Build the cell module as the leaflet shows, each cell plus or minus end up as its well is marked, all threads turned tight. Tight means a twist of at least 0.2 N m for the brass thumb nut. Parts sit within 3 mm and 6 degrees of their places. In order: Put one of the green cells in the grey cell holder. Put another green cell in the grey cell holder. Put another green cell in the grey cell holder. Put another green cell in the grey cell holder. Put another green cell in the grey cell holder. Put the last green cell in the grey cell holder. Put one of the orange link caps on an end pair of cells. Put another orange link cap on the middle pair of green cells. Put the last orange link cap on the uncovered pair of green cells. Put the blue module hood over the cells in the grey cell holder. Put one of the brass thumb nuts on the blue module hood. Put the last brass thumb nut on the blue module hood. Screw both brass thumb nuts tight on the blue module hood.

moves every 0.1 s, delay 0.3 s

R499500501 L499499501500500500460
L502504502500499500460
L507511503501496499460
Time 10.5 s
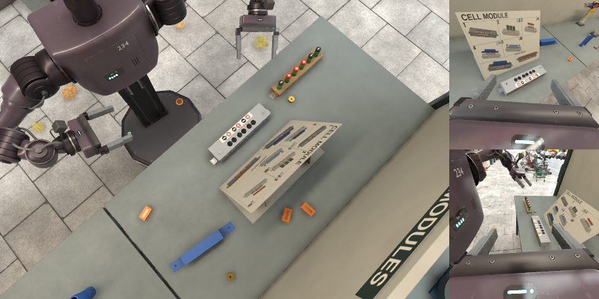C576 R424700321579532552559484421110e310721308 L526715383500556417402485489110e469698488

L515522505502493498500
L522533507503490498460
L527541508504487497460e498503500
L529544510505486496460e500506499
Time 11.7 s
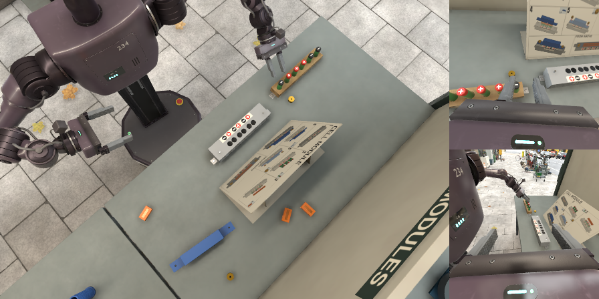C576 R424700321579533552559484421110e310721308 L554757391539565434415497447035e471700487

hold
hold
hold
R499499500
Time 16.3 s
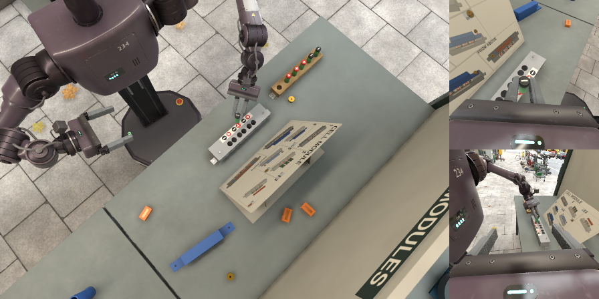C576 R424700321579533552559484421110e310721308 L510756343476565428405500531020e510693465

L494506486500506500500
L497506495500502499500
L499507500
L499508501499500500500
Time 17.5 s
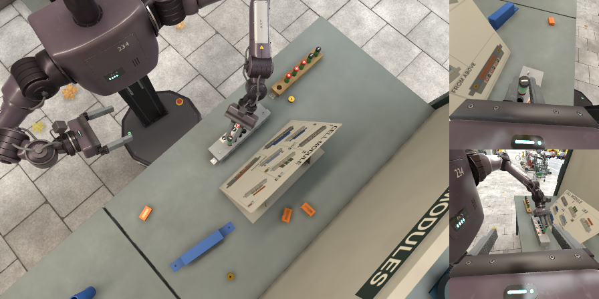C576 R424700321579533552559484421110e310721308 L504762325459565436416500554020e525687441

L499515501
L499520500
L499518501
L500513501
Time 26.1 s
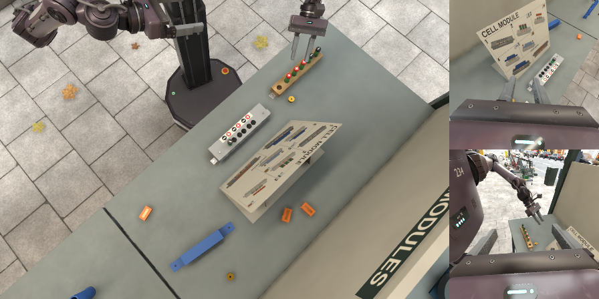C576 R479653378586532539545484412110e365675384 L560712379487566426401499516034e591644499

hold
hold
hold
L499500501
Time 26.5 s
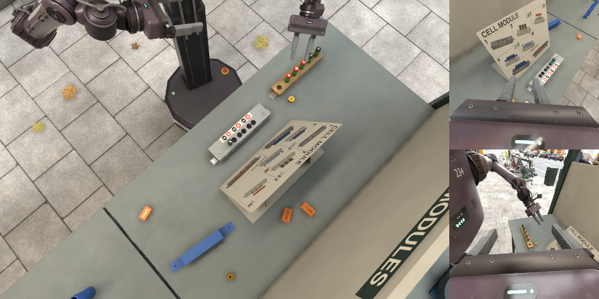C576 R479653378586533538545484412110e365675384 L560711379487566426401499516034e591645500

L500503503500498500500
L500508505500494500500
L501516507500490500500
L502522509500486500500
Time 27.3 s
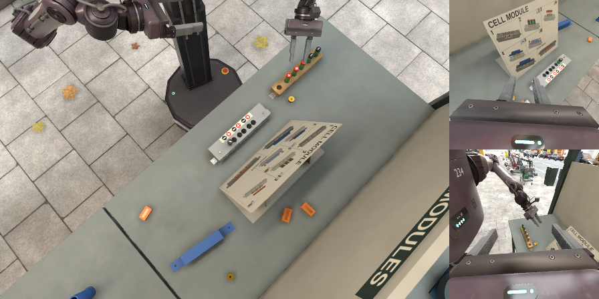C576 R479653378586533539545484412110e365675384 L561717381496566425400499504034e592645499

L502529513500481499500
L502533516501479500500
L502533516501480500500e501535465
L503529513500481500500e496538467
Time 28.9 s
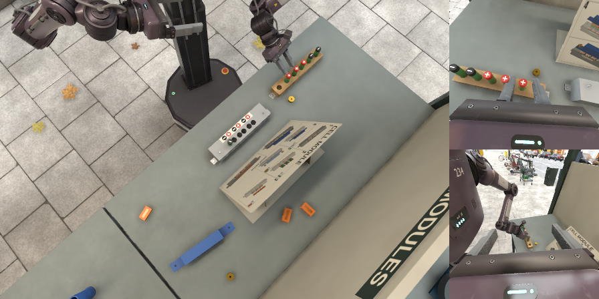C576 R479653378586532539545484412110e365676384 L564761400557569455438500422034e587682457

L502513498
L504524497
L504525498
L503521499
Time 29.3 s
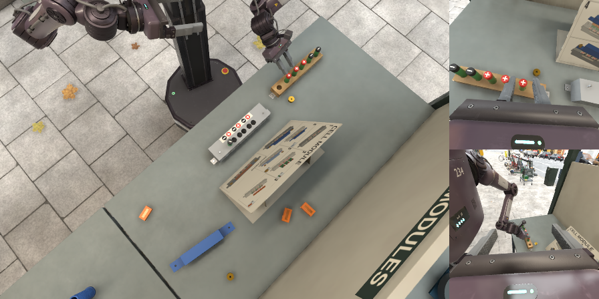C576 R479653378586532539545484412110e365676384 L565762399557569455438500422034e587682457

L502513499
L501506500
hold
hold
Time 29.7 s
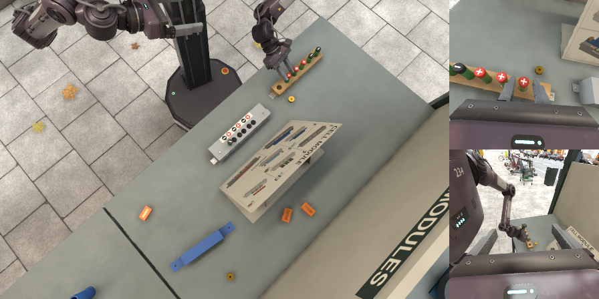C576 R479653378586533539545484412110e365676384 L567772398557569455438500421034e586684462

hold
L499500501500500500466
hold
hold
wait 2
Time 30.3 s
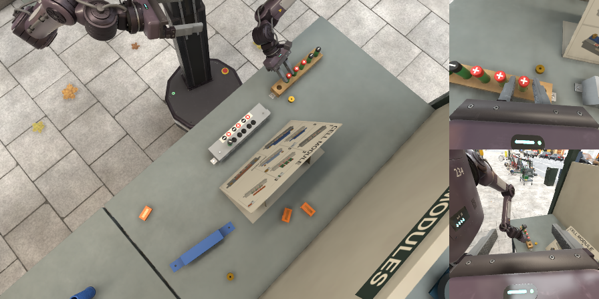C576 R479653378586532539545484412110e365676384 L567774397557569455438500422034e586685462

hold
hold
hold
hold
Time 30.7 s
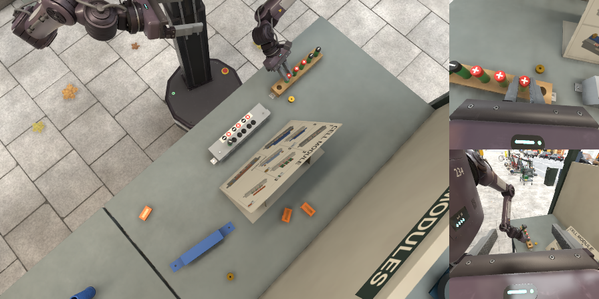C576 R479653378586532539545484412110e365676384 L567774397557569455438500422020e586685462

hold
L501500502
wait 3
L500493502
L500484501
L499472500500501500500
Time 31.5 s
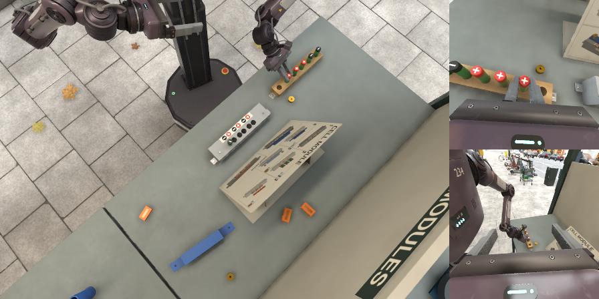C576 R479653378586532539545484412110e365676384 L567774398557569455438500422020e586685463

L498464499500502500500
L496467495500506500500
L493476489499510499500
L490487485499514499500
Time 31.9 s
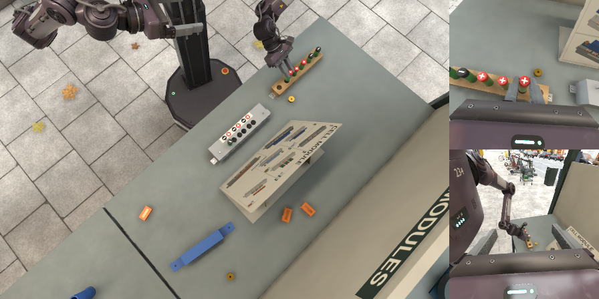C576 R479653378586532539545484412110e365676384 L567765398556569455437500422020e588682463

L488495483500517500500
L487498482500518501500
L486499483500519501500
L485500483500519500500
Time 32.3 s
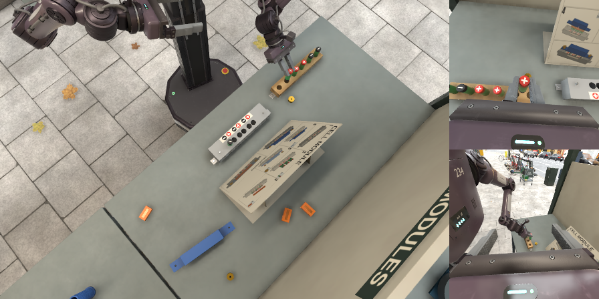C576 R479653378586532539545484412110e365676384 L564757392548569445425501434020e591675465

L486499483500519500500
L485499482500519501500
L484499481500519501500
L479499477500518500500e502496487
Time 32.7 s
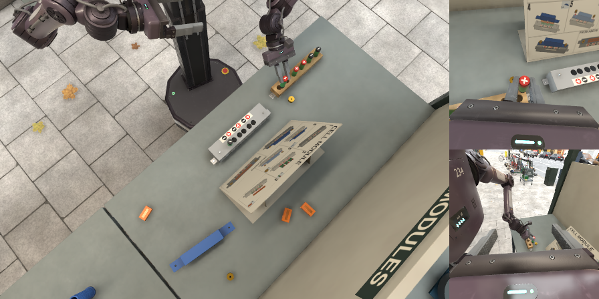C576 R479653378586532539545484412110e365676384 L558756383531569434409501458020e594670469

L474499472500518500500e500500478
L468499466500518500500
L463499462500518500500
L461498461500519500500
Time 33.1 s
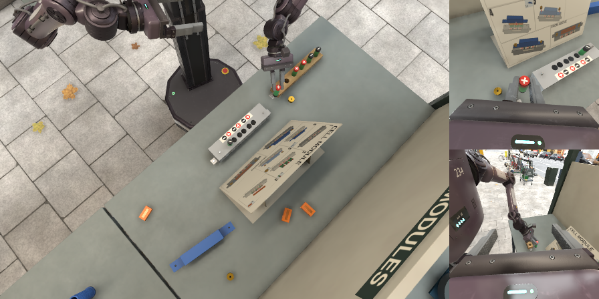C576 R479653378586533538545484412110e365676384 L549756373510569428401500486020e595667467

L461498462500519500500
L461498462500518501500
L461498462500518501500e484503458
L463499463500518500500e481501457
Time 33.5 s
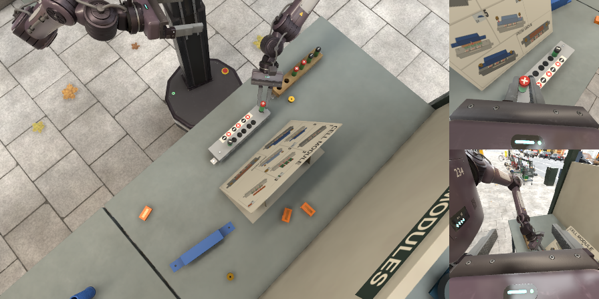C576 R479653378586533538545484412110e365676384 L536756358492569428401500511020e593670453

L465499465499517500500e479502460
L470502471499514500500
L477506479500510500500
L488506489500506500500
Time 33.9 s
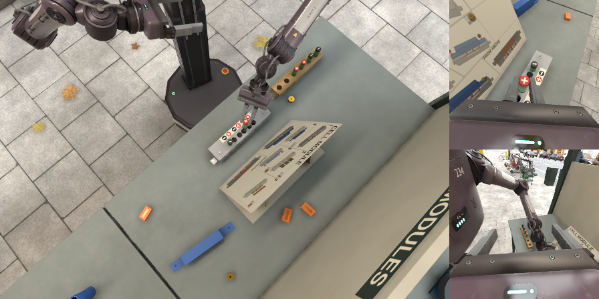C576 R479653378586533539545484412110e365676384 L519756340472569433408500538020e586672435

L496506497
L500508501
L500508502
L501505501
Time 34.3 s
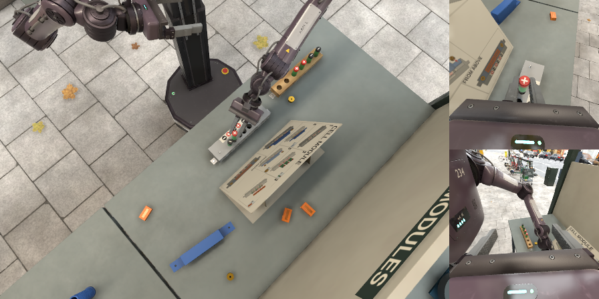C576 R478653378586532539545484412110e365676384 L508759329461569439415500553020e578674424

hold
hold
hold
hold
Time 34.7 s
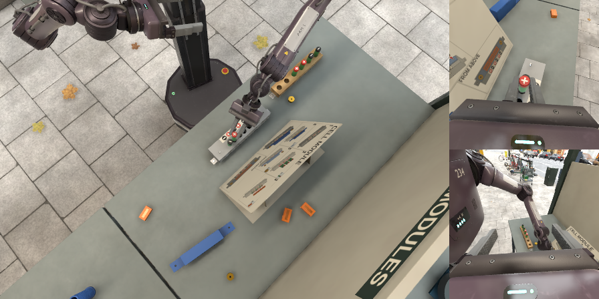C576 R479653378586532539545484412110e365676384 L508762329461569439415500553020e576676423

hold
L501499502
L502499502
hold
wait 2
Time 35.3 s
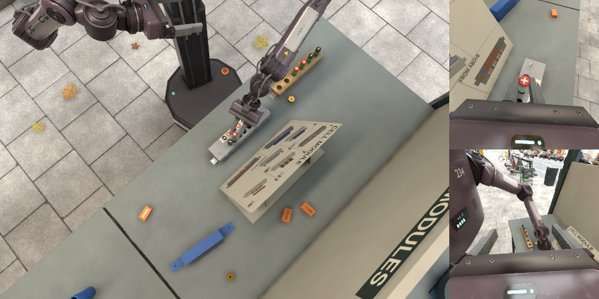C576 R479653378586532539545484412110e365676384 L508762329461569439415500553020e576676423

L500500501
L500502501499501500500
L500506502
L500509502
L500515502
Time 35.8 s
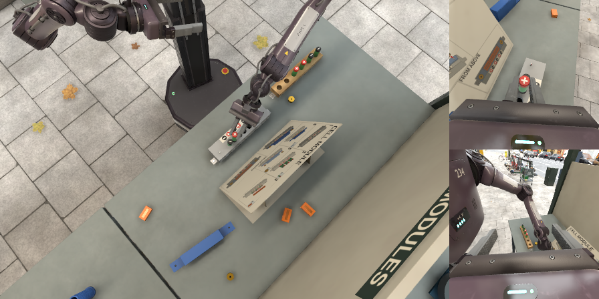C576 R478653378586532539545484412110e365676384 L508763329461569439416500554020e576676423

L501519501
L500517501
L500513502
L500507502
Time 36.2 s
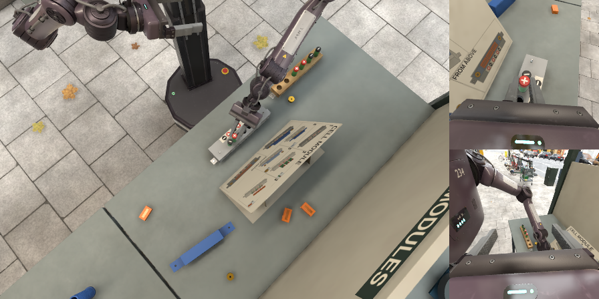C576 R478653378586532539545484412110e365676384 L508768330461569439416500554020e575678423

hold
hold
hold
L501501501501500500514
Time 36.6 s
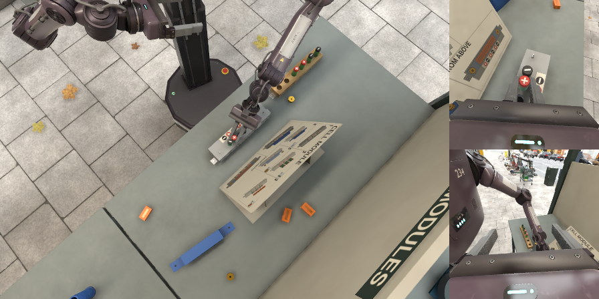C576 R478653378586532539545484412110e365676384 L508773330461568438416500554020e572681423

hold
hold
hold
hold
hold
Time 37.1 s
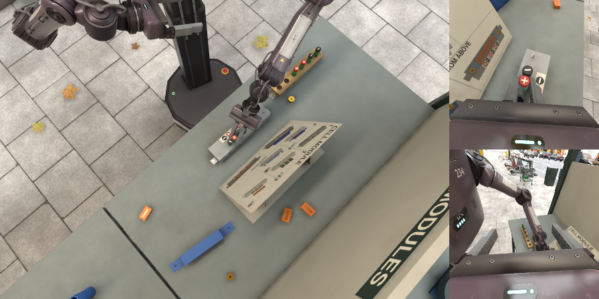C576 R478653378586532539545484412110e365676384 L508773329461569439416500554020e572681422

L500497502
L501492503
L502485504
L505476506500499500500
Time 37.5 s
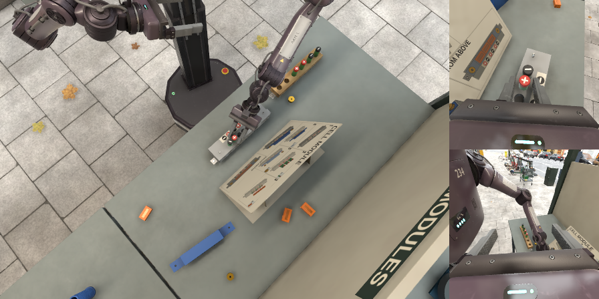C576 R478653378586532539545484412110e365676384 L508774329461569439416500554034e571681422

L509470511500497500500
L517474519500493500500
L524482528500490500500
L531491535499486500500
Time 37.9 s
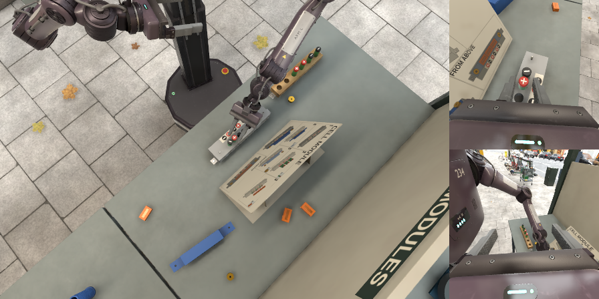C576 R478653378586532539545484412110e365676384 L509767331461569439416500554034e575678424

L535498539499484500500
L536501540500483500500
L536501540500483500500e514494536
L536501541500483500500e512492535
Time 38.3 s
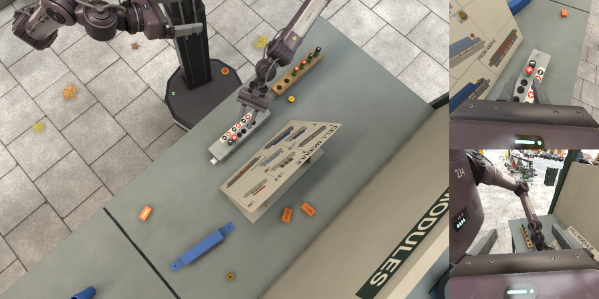C576 R479653378586532539545484412110e365676384 L519759342471569433408500540034e586674437

L537501540500483500500
L536502541500483500500
L536501541499483500500
L537501541499483500500
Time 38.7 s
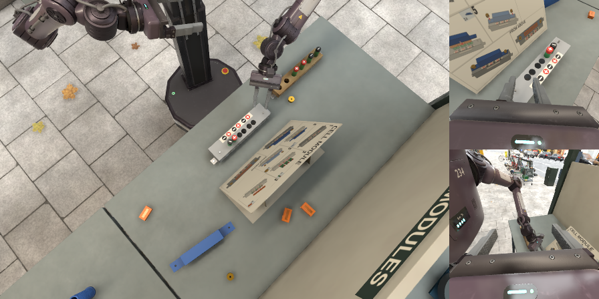C576 R479653378586532539545484412110e365676384 L535759360490569428401500515034e593671454

L536501541500483500500
L536501541500483500500
L536501542500483500500
L536501542500483499500
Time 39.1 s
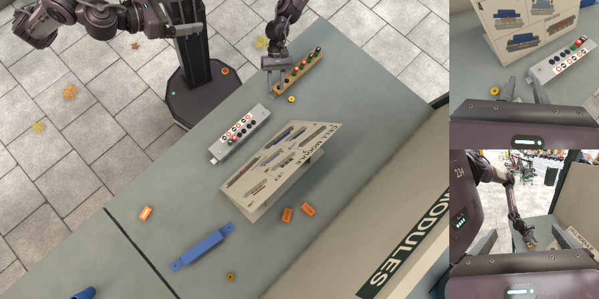C576 R479653378586532539545484412110e365676384 L552760378509569428401500488034e595667470

L536501542499483499500
L535501542499483500500
L535501542500483500500
L533500539500484500500
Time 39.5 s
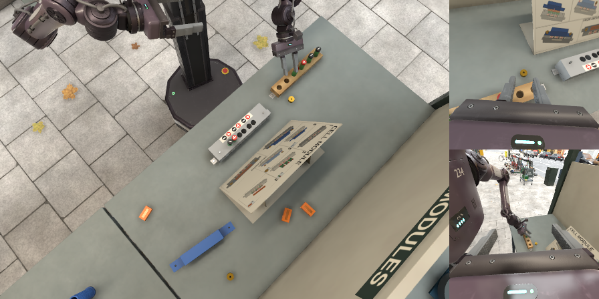C576 R479653378586532539545484412110e365676383 L568760397527569433407500463034e595663482

L529500535500485500500
L521500526500489499500
L513500516500494499500
L505500508500497500500
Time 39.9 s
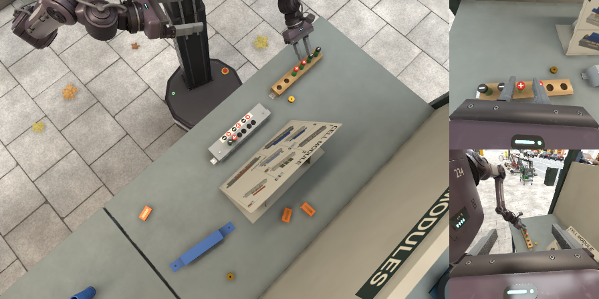C576 R479653378586533539545484412110e365676383 L583761416543569442420500440034e594657490

hold
hold
hold
hold
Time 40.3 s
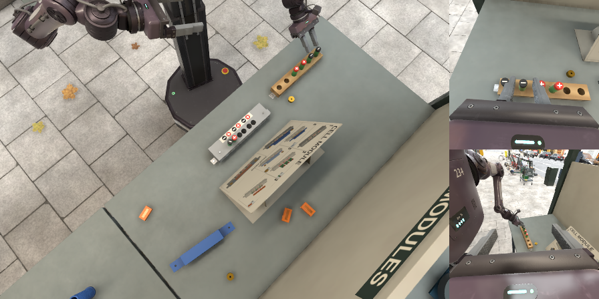C576 R479653378586533539545484412110e365676383 L590761424550568447427500431034e593655492

L499500500
L498500499
hold
hold
hold
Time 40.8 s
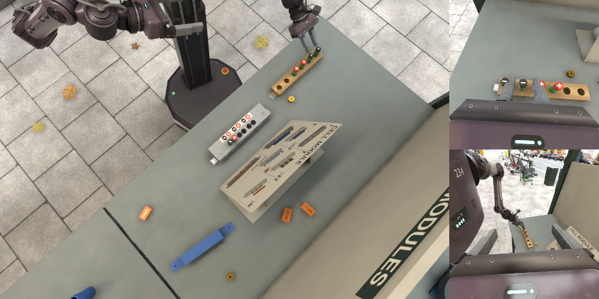C576 R479653378586533539545484412110e365676383 L590761423550568447427500431034e594655492

L502513499e502508489
L504526497
L504526495
L502521497501500500500
L501513499
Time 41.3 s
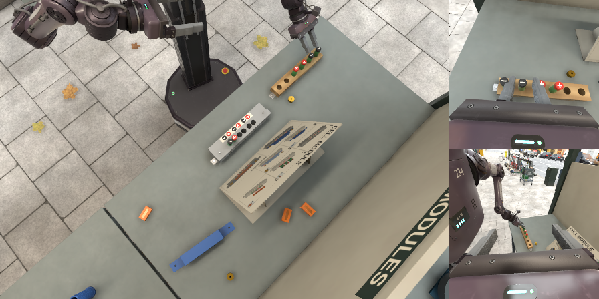C576 R479653378586532539545484412110e365676383 L590764423550568447427500431034e594657490

L500507501
hold
hold
L499499500500500500466
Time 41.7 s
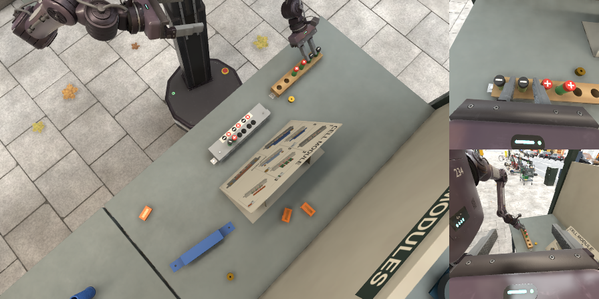C576 R479653378586533538545484412110e365676384 L592773421550569447427500431034e594663484

L500499500
L500500500
hold
hold
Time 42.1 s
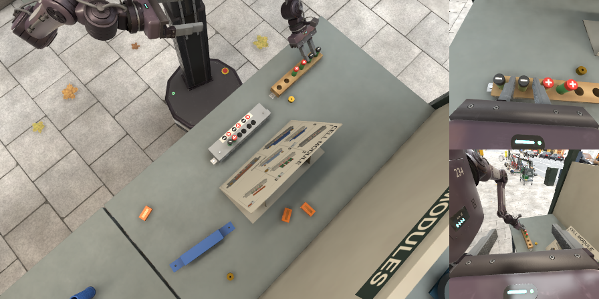C576 R479653378586533539545484412110e365676384 L592774421550569447427500431034e594664484

hold
L499499501
hold
hold
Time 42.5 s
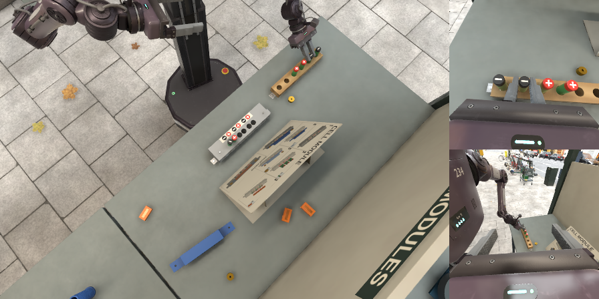C576 R479653378586533539545484412110e365676384 L592774421550569447427500431020e594664484

hold
L499492501
L499483501
L499470500
L498460499
L493457493500503500500
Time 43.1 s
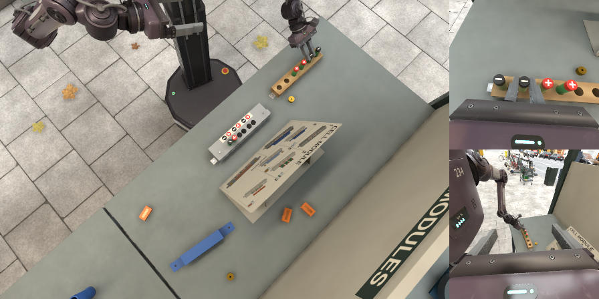C576 R479653378586533539545484412110e365676384 L592773421550569447427500431020e594663485

L486460486499507500500
L477468475499511500500
L470476466500515500500
L466479461500517500500
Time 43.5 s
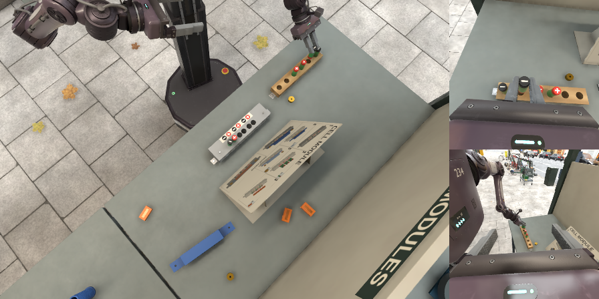C576 R479653378586532539545484412110e365676384 L591757420549569447426500433020e594652493

L464481461500517500500
L463481461499517500500
L463481462499517500500
L463481462500518500500
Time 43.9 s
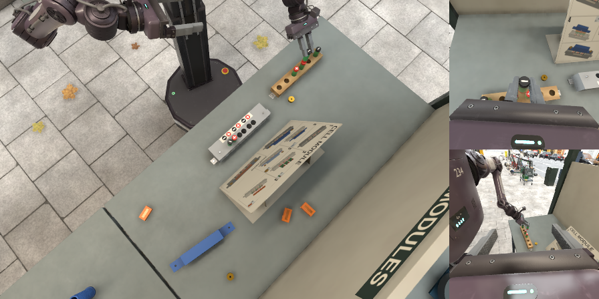C576 R479653378586533539545484412110e365675383 L579746405537569437414500450020e593648494

L463483462500518500500
L464490462500517500500e507510470
L464498462500517500500
L464507462500517500500
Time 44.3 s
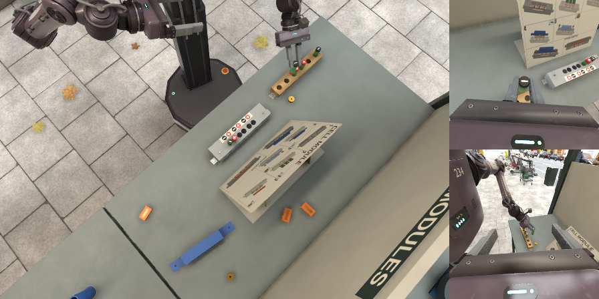C576 R479653378586533539545484412110e365676384 L563737387519569430403501475020e595652489

L464514464500517501500
L464518465500517501500
L465519465500517500500
L464520465500517500500e489515452
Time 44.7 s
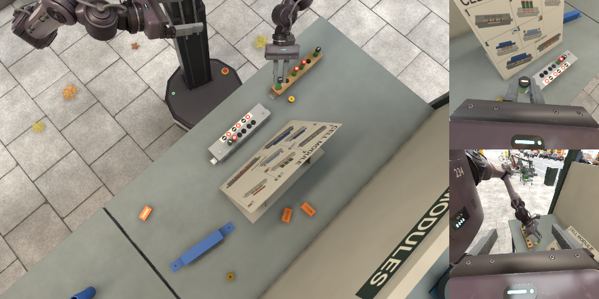C576 R479653378586533538545484412110e365676384 L549736372502569427400501498020e597658473

L465520465499517500500
L465520465499517500500
L467519467500516500500
L473519473500513500500
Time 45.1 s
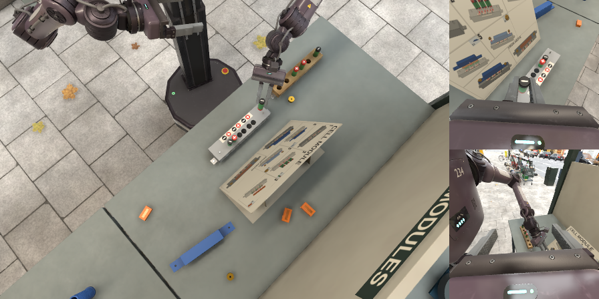C576 R479653378586533538545484412110e365676384 L531746353480569430404500527020e594667452

L480518480500510500500
L488515490500506500500
L496510498
L500508501
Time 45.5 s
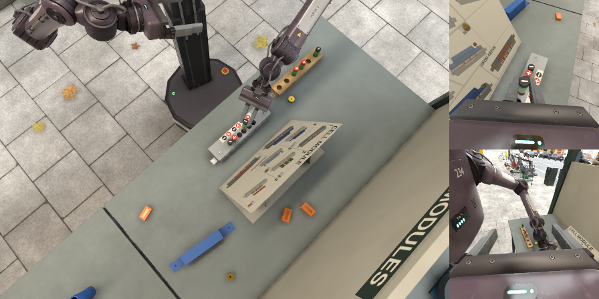C576 R479653378586532538545484412110e365676384 L517755338464569437413500549020e585673434

L501508502
hold
hold
L501499501
